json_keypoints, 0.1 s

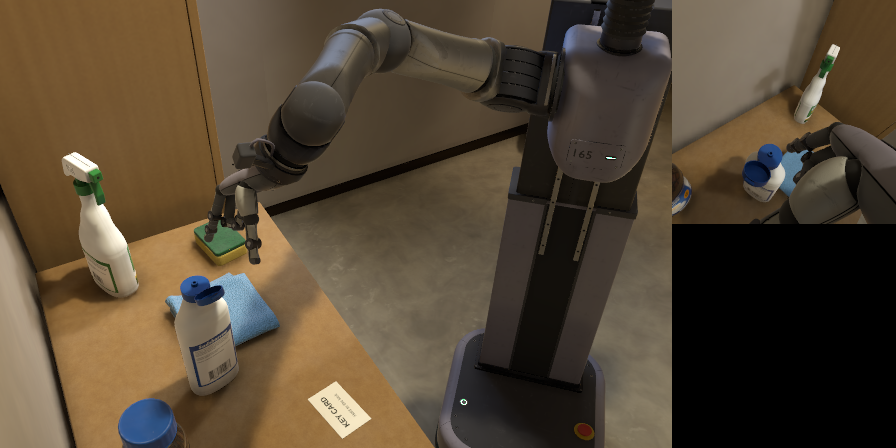R 591 -441 302, 52 -3 -85, -45 -86 -24, 60, tips 13 -10 103, 13 89 104, 5 36 62, -8 34 55. Camera 1136 -120 839, -73 -25 -63, -30 95 -2
{"arm": {"points": [529.2, -437.3, 404.1, 609.5, -406.7, 311.2, 573.4, -475.8, 291.9], "thumb": [12.7, -10.1, 103.3], "index": [12.5, 89.1, 103.7], "middle": [5.1, 36.3, 62.2], "ring": [-8.5, 33.6, 55.3]}}

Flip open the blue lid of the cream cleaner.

{"arm": {"points": [498.6, -430.4, 432.6, 578.6, -399.6, 339.5, 542.3, -468.9, 320.2], "thumb": [12.8, -10.1, 103.4], "index": [12.5, 89.0, 103.8], "middle": [5.1, 36.4, 62.1], "ring": [-8.5, 33.6, 54.7]}}
